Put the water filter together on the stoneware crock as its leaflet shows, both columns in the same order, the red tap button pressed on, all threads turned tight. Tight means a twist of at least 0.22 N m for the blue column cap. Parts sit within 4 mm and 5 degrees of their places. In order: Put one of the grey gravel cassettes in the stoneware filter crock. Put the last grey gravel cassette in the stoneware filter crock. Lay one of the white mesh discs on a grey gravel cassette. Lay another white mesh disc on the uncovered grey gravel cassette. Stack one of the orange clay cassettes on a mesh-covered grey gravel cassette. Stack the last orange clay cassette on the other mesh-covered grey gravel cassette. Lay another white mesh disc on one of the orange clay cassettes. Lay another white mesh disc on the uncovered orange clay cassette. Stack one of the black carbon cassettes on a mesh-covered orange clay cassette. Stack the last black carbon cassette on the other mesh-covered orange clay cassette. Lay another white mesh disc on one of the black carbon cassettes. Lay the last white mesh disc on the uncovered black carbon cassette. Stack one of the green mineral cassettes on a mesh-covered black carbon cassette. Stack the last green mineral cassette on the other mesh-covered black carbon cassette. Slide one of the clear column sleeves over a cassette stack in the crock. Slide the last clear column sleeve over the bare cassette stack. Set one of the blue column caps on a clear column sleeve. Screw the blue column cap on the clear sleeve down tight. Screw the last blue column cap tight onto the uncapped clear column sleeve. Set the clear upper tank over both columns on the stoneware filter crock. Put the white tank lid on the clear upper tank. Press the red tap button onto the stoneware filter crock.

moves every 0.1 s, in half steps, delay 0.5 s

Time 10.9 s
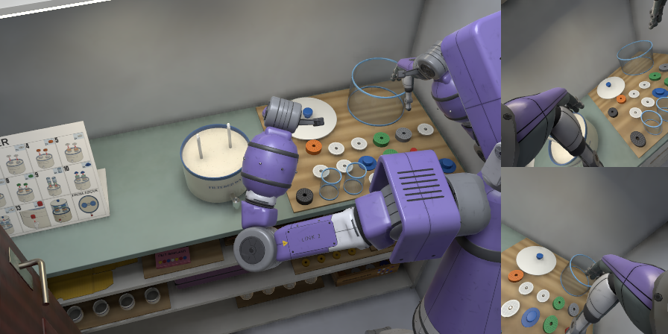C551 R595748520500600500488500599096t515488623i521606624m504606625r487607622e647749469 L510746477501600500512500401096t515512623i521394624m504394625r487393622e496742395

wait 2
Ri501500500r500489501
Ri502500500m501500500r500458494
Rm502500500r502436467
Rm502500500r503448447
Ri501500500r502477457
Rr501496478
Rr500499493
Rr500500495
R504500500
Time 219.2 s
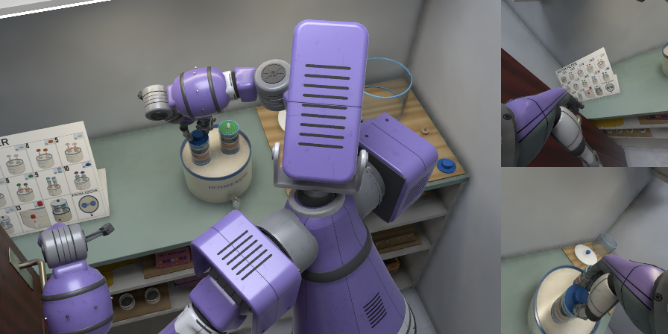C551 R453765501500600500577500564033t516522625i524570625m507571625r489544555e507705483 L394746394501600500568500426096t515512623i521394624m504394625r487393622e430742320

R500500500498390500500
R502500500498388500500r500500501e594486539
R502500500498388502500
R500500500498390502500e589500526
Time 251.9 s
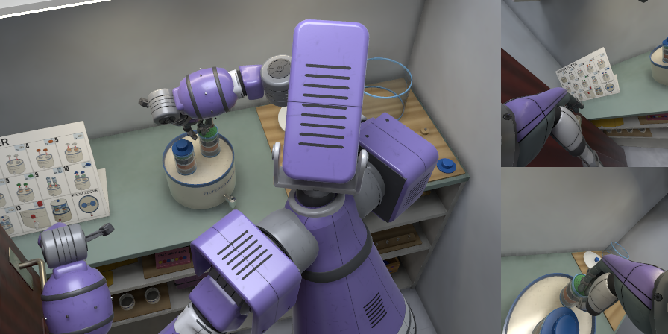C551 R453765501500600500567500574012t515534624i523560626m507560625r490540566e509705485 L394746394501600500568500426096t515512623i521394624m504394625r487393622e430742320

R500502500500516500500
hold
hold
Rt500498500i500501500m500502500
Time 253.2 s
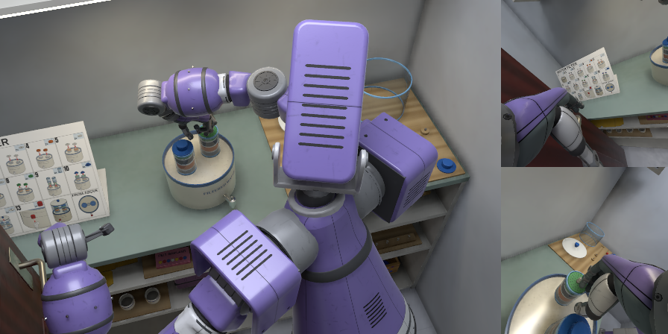C551 R453765501500600500590500543031t515524624i523570626m507570625r490540566e502707478 L394746394501600500568500426096t515512623i521394624m504394625r487393622e430742320

R500498500500420500500
R502502500500424500500e548474538
R502504500500444500500t500502500i500498500m500499500
R500504500498468500500t500507500i500492500m500493500
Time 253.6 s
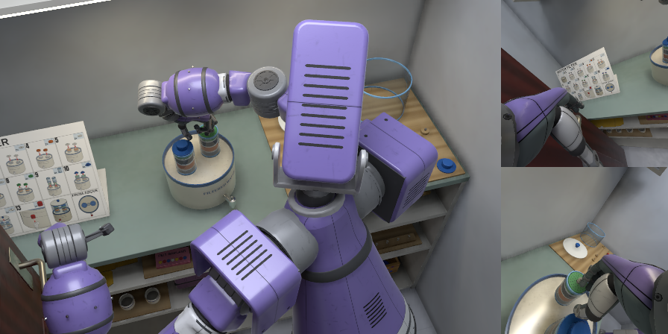C551 R452765501500600500586500550034t515522624i523572626m507571625r490540566e504705480 L394746394501600500568500426096t515512623i521394624m504394625r487393622e430742320

Rt500508500i500491500m500492500
Rt501508499i500496499m500496499r500500499
R500500500500500500500t500499500i500498500m500499500r500500501
Rt500503500i500497500m500496500r500500501
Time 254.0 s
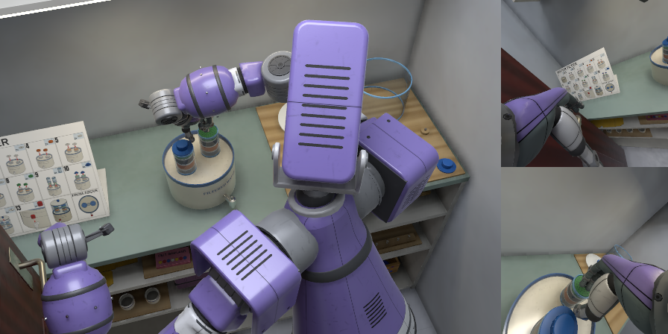C551 R453765501500600501550499587034t515522624i523572626m507571625r490540566e514700488 L394746394501600501568500426096t515512623i521394624m504394625r487393622e430742320

Rm500496501r500500501
Rm500496500
Rt500508498i499494499m499496499r500500499
Rt499500500i500499500m500499500
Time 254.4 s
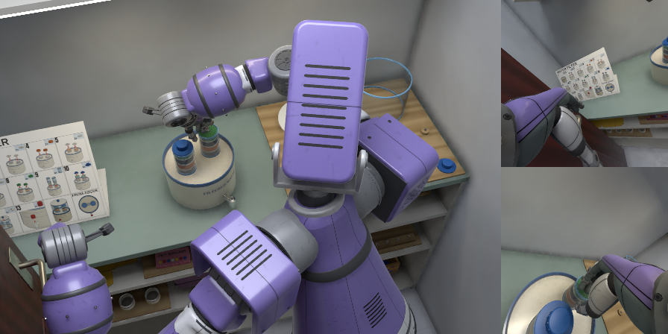C551 R453765501500600500541500591018t515531624i523564625m507565625r490540566e515700489 L394746394501600501568500426096t515512623i521394624m504394625r487393622e430742320

R500500500500502500500t500504499i500497499m500497499
R500500500500512500500t500497501i501502500m500501500
R500500498500526500500m500501500
R500500500500538500500m500502501
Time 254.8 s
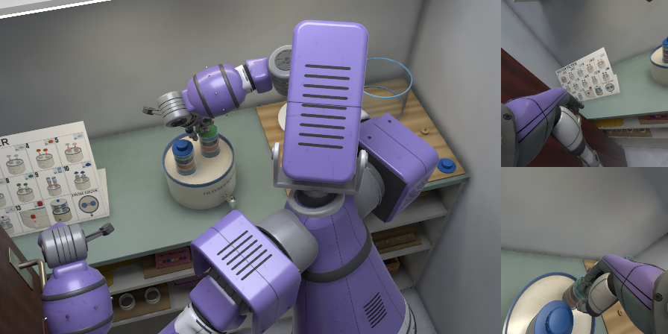C551 R453765501500600500541500591013t515533624i523561625m507561625r490540567e515700489 L394746394501600500568500426096t515512623i521394624m504394625r487393622e430742320

R500500500500544500500
R500500500500544500500
R500500500500538500500
R500500500500524500500
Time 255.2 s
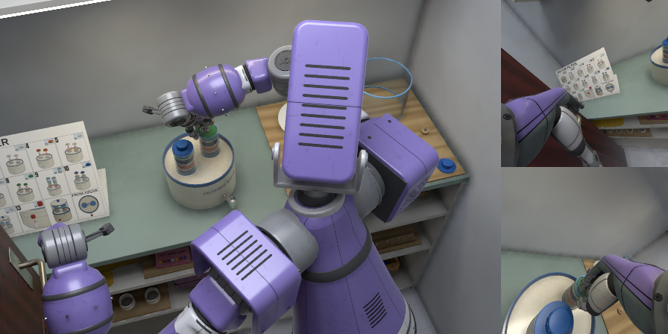C551 R453765501500600500547500588009t515535624i524558625m506559625r490540566e513701488 L394746394501600500568500426096t515512623i521394624m504394625r487393622e430742320

hold
hold
Rt500498500i500502500m500502500
Rt500492500i500508500m500507500
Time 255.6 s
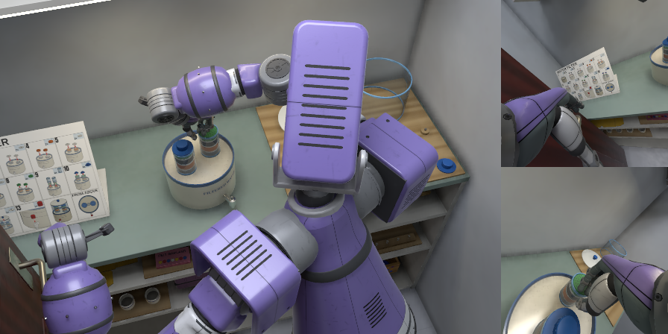C551 R453765501500600500572500569012t515533624i524560625m506561625r490540566e507704483 L394746394501600500568500426096t515512623i521394624m504394625r487393622e430742320

Rt500489500i500511500m500510500
hold
Rm500505500
hold
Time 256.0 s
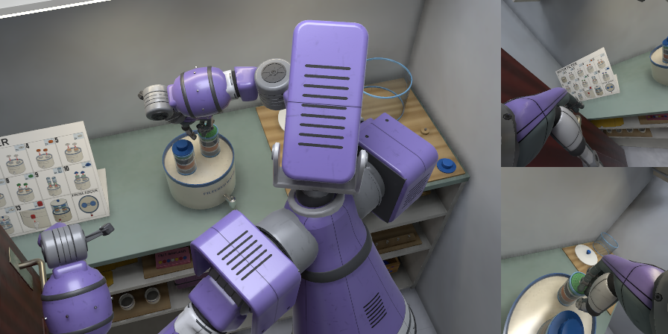C551 R453765501500600500577500564013t515533624i524560625m506561625r490540566e507705483 L394746394501600500568500426096t515512623i521394624m504394625r487393622e430742320

Ri500501500
R498498500500482500500t500497500i500503500m500503500e507486505
R498496500500456500500
R500494502500428500500t500498500m500502500
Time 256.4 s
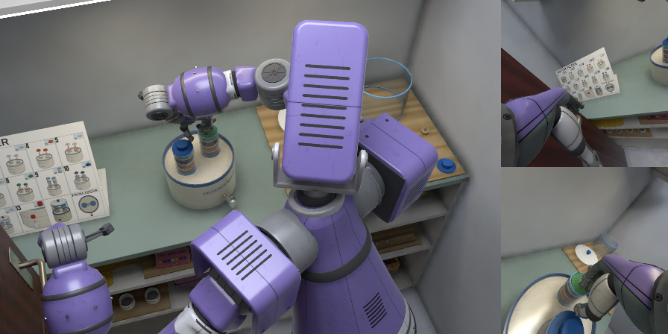C551 R453765501500600500577500564034t515522624i524571625m506571625r490540566e507705483 L394746394501600500568500426096t515512623i521394624m504394625r487393622e430742320

R502496500500402500500e565468545
R502498500500390500500
R502500500500388500500
R500500500498388500500e590482540
R500500500498388500500
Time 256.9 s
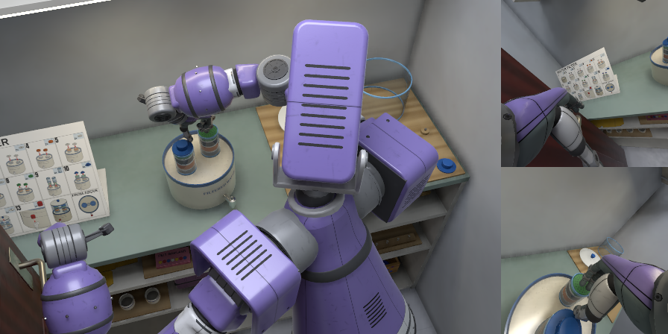C551 R452765501500600500561500579039t515520624i524574625m506574625r490540566e512701487 L394746394501600501568500426096t515512623i521394624m504394625r487393622e430742320

R500498500498388500500e593498529
R500500500498388502500t500502500i500499500m500498500
R500498502498402502500t500503500e560496512
R500500502498416502500t501507499i499497500m500496499r500500498
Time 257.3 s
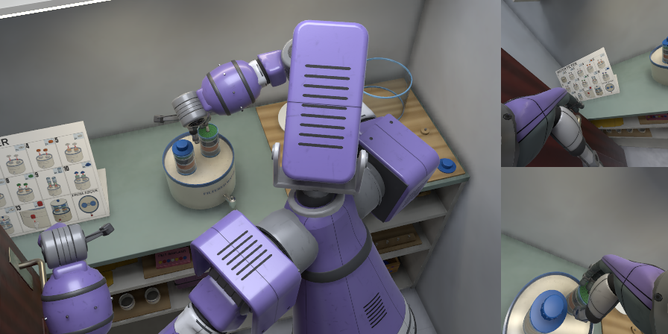C551 R453764501500600500484500599039t515520624i524574625m506574625r490540566e530696496 L394746394501600501568500426096t515512623i521394624m504394625r487393622e430742320

R498498502498426502500t500501500i500498500m500499500r500500501
R499502504498430500500t500503500i500499500m500498500r500500501
R497500505498432500500t500497500m500501500
R498500502498432502500t500498500e495560505
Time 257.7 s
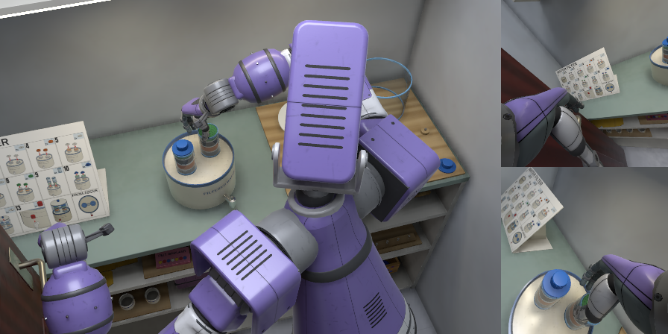C551 R453764501501600500416501554038t515521624i524574625m506573625r490540566e546695501 L394746394501600501568500426096t515512623i521394624m504394625r487393622e430742320

R500502500500434502500m500501500e488574502
R502506502500436500500
R500506500500452500500t500504500i500496500m500496500
R498504500500476500500m500495500
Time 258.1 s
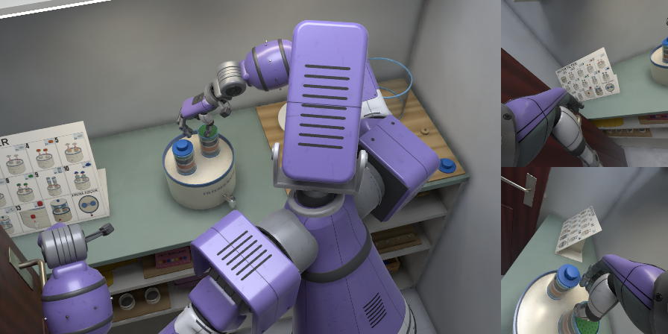C551 R453764501501600500400501502032t515524624i524571625m506571625r490540566e549699502 L394746394501600501568500426096t515512623i521394624m504394625r487393622e430742320

Ri500496500m500495500
Rt500503500i500496500m500496500
R500500500500500500500
Rt500503500
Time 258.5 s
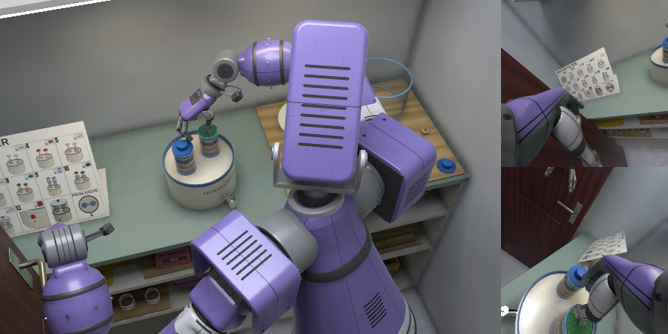C551 R453765501500600500410500456034t515522624i524571625m506572625r490540566e545711501 L394746394501600501568500426096t515512623i521394624m504394625r487393622e430742320

Rt500501500m500499500
Rt500505499i500498499m500497499r500500498
Rt500498500i500501500m500501500r500500499
Rt500502500i500499500m500499500
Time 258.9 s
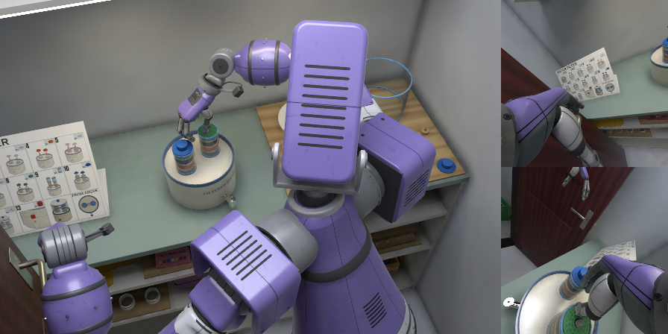C551 R453765501500600500413500451024t515527624i524566625m506566625r490540566e544711501 L394746394501600501568500426096t515512623i521394624m504394625r487393622e430742320

R500500500500510500500t500499501i500501501m500501501r500500501
R500500500500534500500t500501500m500499500
R502500502502554500500m500501500
R502500500502568500500i500499500
R500500498500574500500
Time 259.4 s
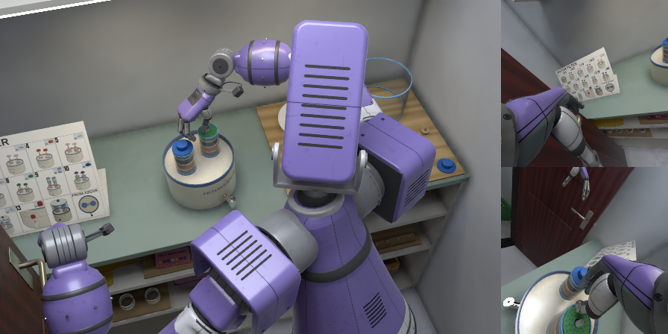C551 R453765501500600500413500451020t515529624i524564625m506564625r490540565e544711501 L394746394501600500568500426096t515512623i521394624m504394625r487393622e430742320

R500500498498578500500t500499501
R500500498498582500500
R500500500500582500500
R498500500502592500500
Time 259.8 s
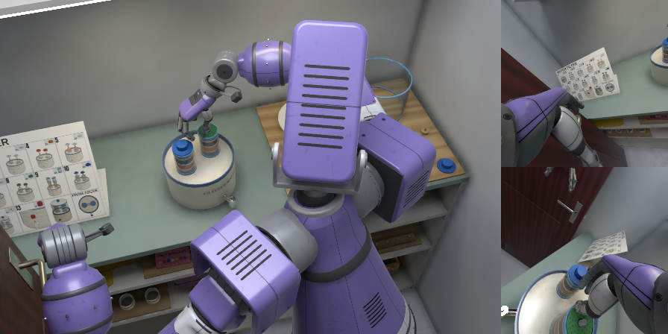C551 R453765501500600501403500477020t515530624i524565626m506564625r490540566e549707502 L394746394501600501568500426096t515512623i521394624m504394625r487393622e430742320

R498500500502606500500
R498500500502612500500e421502481
R498500500502610500500
R498498500502594500500
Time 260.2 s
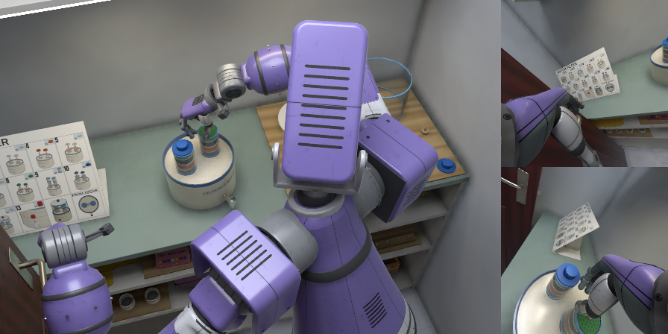C551 R453765501501600499406501535020t515529625i524564625m506565625r490540566e549703502 L394746394501600500568500426096t515512623i521394624m504394625r487393622e430742320

R500502498500572498500e436506475
R502502500500544498500
R502500500
hold
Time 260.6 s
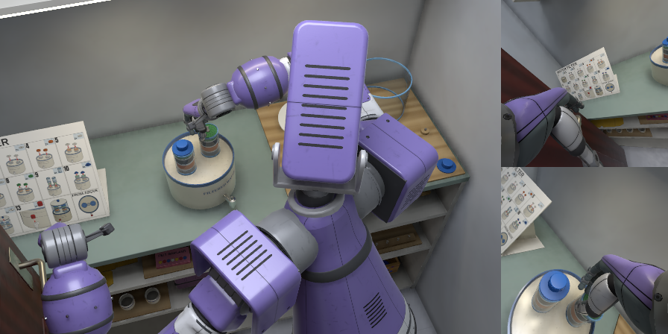C551 R453765501500600500457500590020t515529625i524564625m506565625r490540566e534704498 L394746394500600500568500426096t515512623i521394624m504394625r487393622e430742320

hold
Rt500503500i500498500m500499500
Rt500503499i500499500
Rt501512496i499494498m500495498r500500499
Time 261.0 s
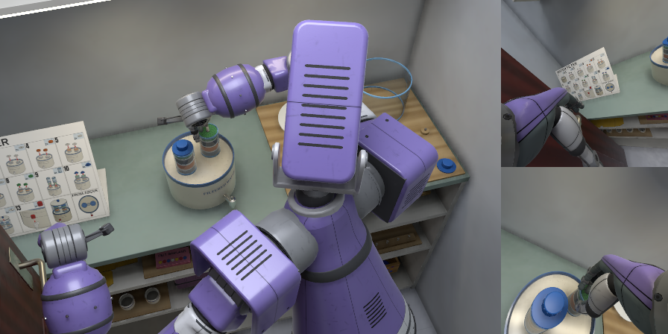C551 R452765501500600500499500600020t515529625i524564625m506565625r490540566e525704495 L394746394501600500568500426096t515512623i521394624m504394625r487393622e430742320

Rt499503500i500498500m500497500r500500501
Rt500506499i500497499m500497499r500500499
Rt501512496i499494498m500495498r500500497
R500500500500502500500t500498500i500501500m500501500r500499500
R500500500500514500500t500503499i500498500m500498500r500500499
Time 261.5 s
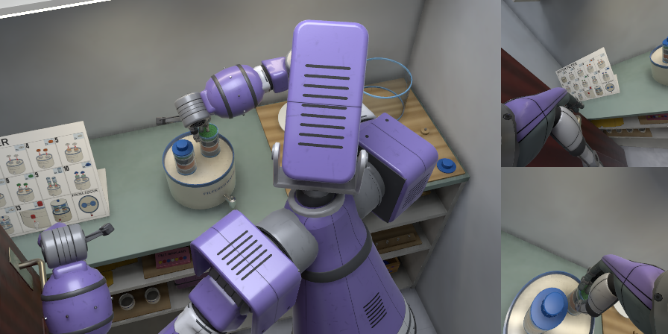C551 R453765501500600500501500600017t516532624i524563625m506564625r490540566e525705495 L394746394501600500568500426096t515512623i521394624m504394625r487393622e430742320

R500500500500528500500t499491503i501505502m500503502r500500502
R498500500500540500500t500501500i499500500m500499500r500501500
R500500500500546500500t499494502i500502501m500501501r500500501
R500502500500548500500r500500501e460494477
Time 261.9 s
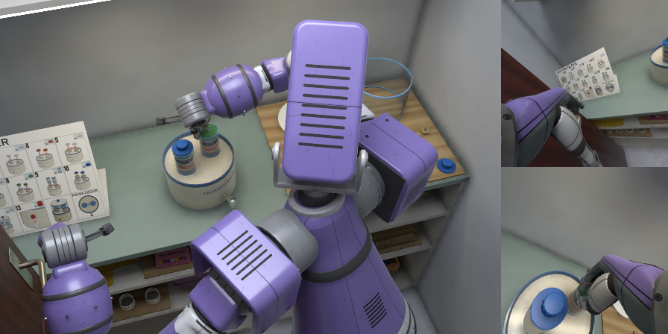C551 R453765501500600500501500600000t516543621i523557623m506558623r490540564e525705495 L394746394501600500568500426096t515512623i521394624m504394625r487393622e430742320

R500500500500550500500e460486473
R500498500502546500500
R500500500500538500500e471500480
R500502500500526500500
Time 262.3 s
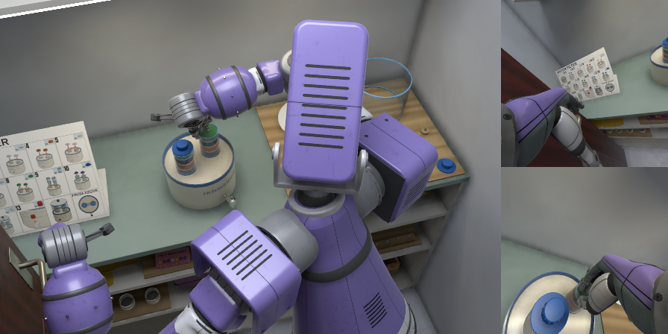C551 R453765501500600500524500597007t515538623i523559625m506560624r490540565e519707492 L394746394501600500568500426096t515512623i521394624m504394625r487393622e430742320

hold
hold
hold
R500502500500514498500e486492490
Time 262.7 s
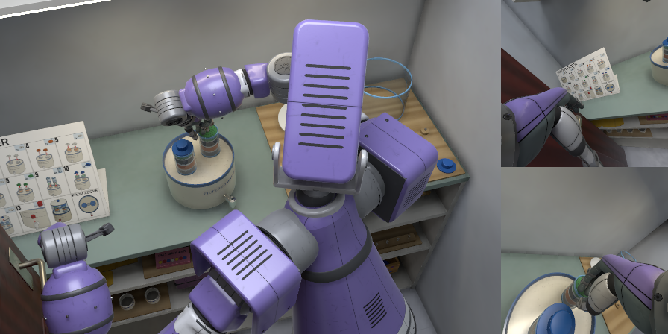C551 R453765501500600500553500585011t515534624i523560625m506560625r490540566e513705488 L394746394500600501568500426096t515512623i521394624m504394625r487393622e430742320

R500500500500530498500e477490481
R498498498500542500500
R500498500500546500500
R500502500500542500500e472504474
